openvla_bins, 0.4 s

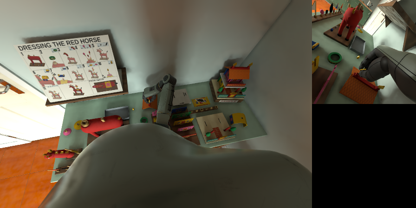R -54 -24 940, -8 49 87, -100 -4 -7, 0, tips 20 47 148, 31 65 149, 8 65 149, -13 51 67. Base. Head -19 60. Camera 910, 0 -49 -87

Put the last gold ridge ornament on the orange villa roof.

128 132 134 128 128 127 0 128 128 128 128 128 128 128 128 128 128 128 128 128 128 128 128 128
